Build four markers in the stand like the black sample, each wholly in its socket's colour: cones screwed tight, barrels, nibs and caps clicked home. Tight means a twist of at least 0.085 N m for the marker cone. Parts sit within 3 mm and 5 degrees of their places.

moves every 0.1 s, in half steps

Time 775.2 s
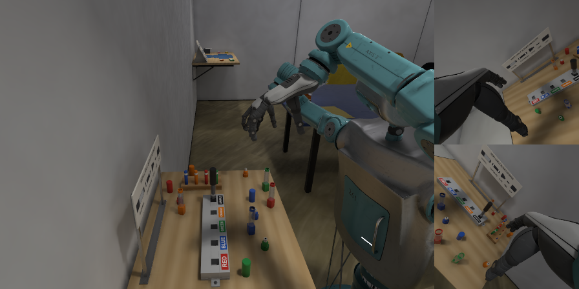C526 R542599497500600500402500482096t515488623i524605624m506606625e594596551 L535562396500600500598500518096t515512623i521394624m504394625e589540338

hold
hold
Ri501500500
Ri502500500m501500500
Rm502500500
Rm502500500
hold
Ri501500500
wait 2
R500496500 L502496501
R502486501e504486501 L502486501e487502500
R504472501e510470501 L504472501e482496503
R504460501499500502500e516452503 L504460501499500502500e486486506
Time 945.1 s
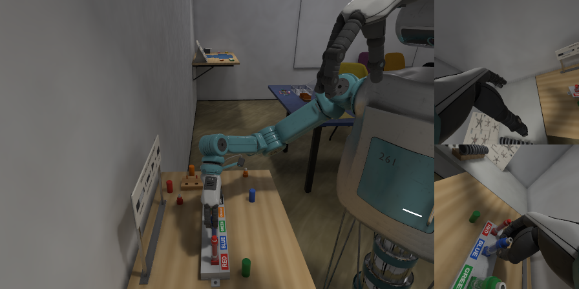C526 R497637406500600500477500403017t514529624i524562625m506560625e549606477 L547521344500600500585500552096t515512623i521394624m504394625e611517317

R500500500500574500500t502514497i498491498
R500500500500574500500t503515496i498491497e534530498
R500500500500572500500t504513497i499492498
R500500500500572500500
R499500502500568500500t506514496
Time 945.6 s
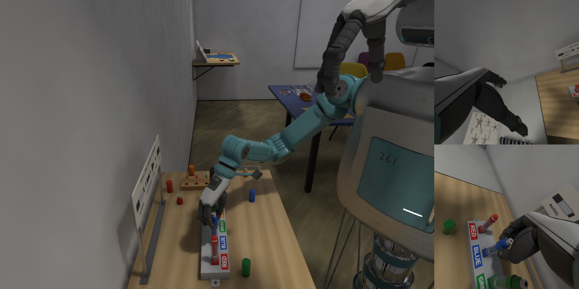C526 R497637406500600500422500437017t511529624i524560626m507560625e557613476 L547521344500600500585500552096t515512623i521394624m504394625e611517317

R499500502500544500500t507517495i498492497m499492496
Rt508519495i498492497m499491496
Rt509520494i498491496m499490495
hold
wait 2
R500500500500514500500t510519494m500491496
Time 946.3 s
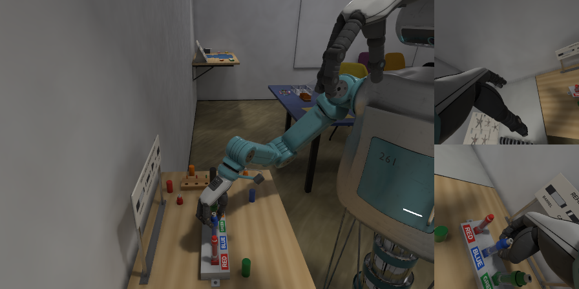C526 R497637407500600500415500447016t511529624i525560625m506560625e559615473 L547522344500600500585500552096t515512623i521394624m504394625e611517317

R500500500500526500500
R500500500500522500500
hold
Rt511519494i497489496
hold
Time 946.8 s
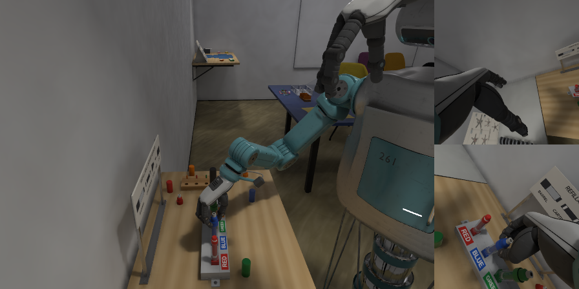C526 R497637407500600500409500458016t511530624i525561625m506559625e560617471 L547521344500600500585500552096t515512623i521394624m504394625e611517317

Rt509514496i497492497m499493497
Rt503505499i499497499m500498499
R500502500t500499500i500501500m500501500
Rt500499500i501501500m500502500
R500496500t501498500i500502500m500502500
R501478498t501498500i500502500m500503500
R500456500t501494500i500507500m500507500
R501444503500498500500t502492500i500510500m500511500
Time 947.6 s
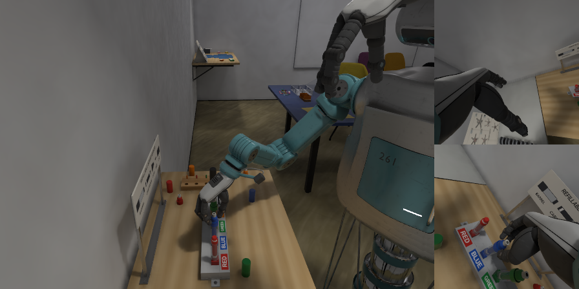C526 R497633407500600500409500459024t511526624i525565625m506564625e558616470 L547522344500600500585500552096t515512623i521394624m504394625e611517317

R503446509500496500500t503494500i499509500
R509460532500490500500i499505500
R518478558500486500500
R526494584500480500500t501500501
R532504598500476500500
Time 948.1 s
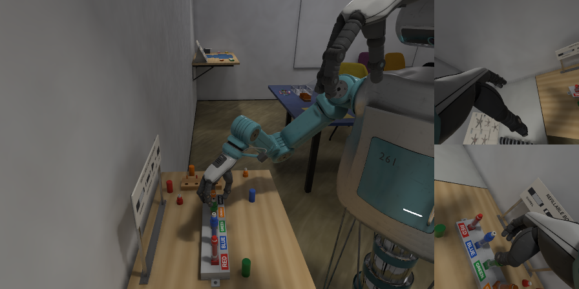C526 R501624418500600500414500450038t514520624i524573625m506573625e559613481 L547522344500600500585500552096t515512623i521394624m504394625e611517317

R534508605500474500500e560488598
R534512605501474498500
R533516602501474498500
R533516602502474501500t501500500
R534520605502476501500
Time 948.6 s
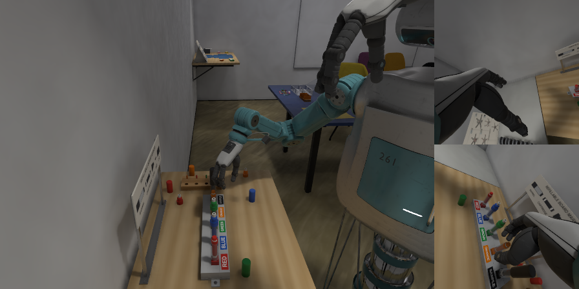C526 R510628445500600500428500430038t515520625i524573625m506573625e577608504 L547522344500600500585500552096t515512623i521394624m504394625e611517317

R534522605501476498500e574490540
R532524604501474498500e567492527
R533524602502474501500
R533526602502474501500
R533528602503474499500
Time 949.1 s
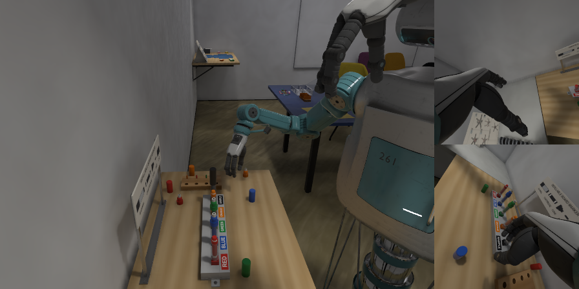C526 R519634473499600500446499416038t515520625i524573625m506573625e595606512 L547521344500600500585500552096t515512623i521394624m504394625e611517317

R533530602501474498500
R533532602501474498500
R534534601502474501500
R532534598502474501500
R530538593503474499500
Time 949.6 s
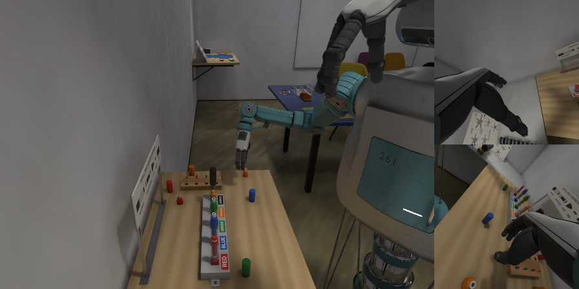C526 R527642500500600499468499405038t515520625i524573625m506573625e601601516 L547521344500600500585500552096t515512623i521394624m504394625e611517317

R528542586503476499500
R520540565502480501500
R512536542502486501500
R507522519
hold
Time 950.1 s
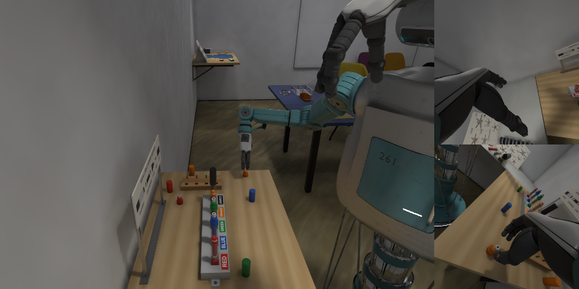C526 R532651515500600500482500402038t515520625i524573625m506573625e599599518 L547522344500600500585500552096t515512623i521394624m504394625e611517317

hold
hold
hold
R498520499500498500500t500506500i500495500m500496501
R498540499
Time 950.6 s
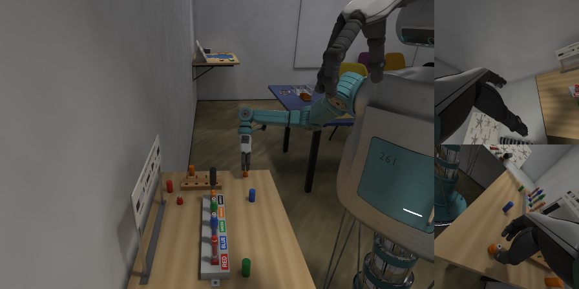C526 R532654515500600500483500401034t515522625i524571625m506571625e599599518 L547521344500600500585500552096t515512623i521394624m504394625e611517317

R498548499t500506500i500495500m500496500
R500544500t500505500i500495500m500494500
R500534500t500505500i500495500m500494500
R500524500t500505500i500495500m500495500
R500512500t500505500i500495500m500494500
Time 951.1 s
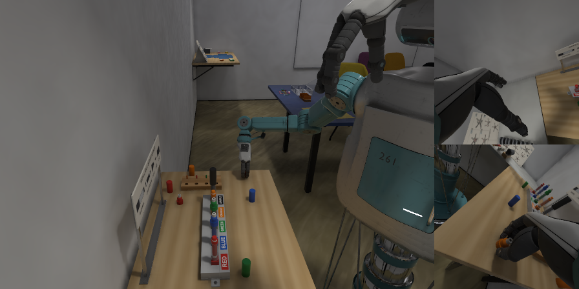C526 R532663515500600500483500401020t515529625i524564625m506564626e597602515 L547521344500600500585500552096t515512623i521394624m504394625e611517317

R500504500t500500499i499500500m500497500
Rt500504498i499499499m500498499
Rt500509497i499497499m500497498
hold
hold
